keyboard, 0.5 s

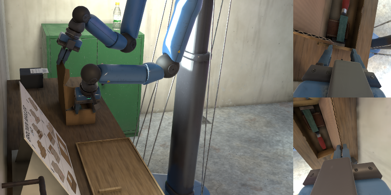R -344 483 1590, -38 92 -13, -87 -40 -29, 8. L -215 634 1442, -16 86 49, 95 -1 33, 60. Base. Camera 708, 2 37 93, 100 -6 0

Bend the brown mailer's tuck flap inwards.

R> d17 f6 w7 k2 j7 x8 L> x1
